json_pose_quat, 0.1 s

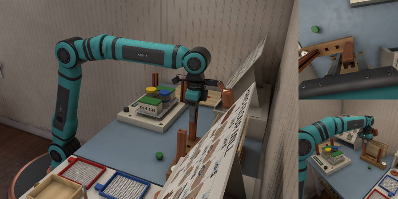R 748 -222 144, 0 0 -100, 30 95 0, 38. Base. Camera 674 -1053 616, -10 89 -44, 99 11 -2
{"arm": {"position": [0.748, -0.222, 0.144], "rotation": [0.000, -0.154, -0.988, 0.000], "gripper": 0.038}, "base": [0.000, 0.000, 0.000]}

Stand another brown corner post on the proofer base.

{"arm": {"position": [0.748, -0.223, 0.133], "rotation": [-0.001, -0.153, -0.988, 0.000]}}
